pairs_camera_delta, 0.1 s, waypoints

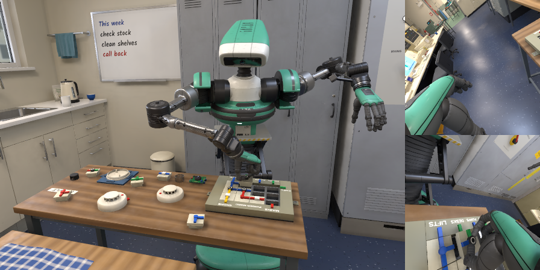R 168 168 976, 9 96 27, 85 -22 48, 7, tips 17 30 107, 19 59 108, 6 45 63, -10 43 56, -22 41 51. L 606 -42 986, 4 96 27, 1 -27 96, 96, tips 15 12 123, 21 -106 124, 4 -106 125, -13 -107 122, -28 -104 102. Base. Camera 1287, -3 -96 -28

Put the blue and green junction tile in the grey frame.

R: position x=-1 y=+13 z=+3 rotation rx=-0.7 ry=-0.7 rz=-0.5 grip=-7 thumb thumb_x=+0 thumb_y=+2 thumb_z=-2 index index_x=+0 index_y=-6 index_z=-4 middle middle_x=+0 middle_y=+0 middle_z=+0 ring ring_x=+0 ring_y=+0 ring_z=+0 little little_x=+0 little_y=+0 little_z=+0 | L: position x=+0 y=-1 z=-1 rotation rx=+0.1 ry=-0.5 rz=+0.4 | base forward=+0 left=-1 turn_left=+0.0
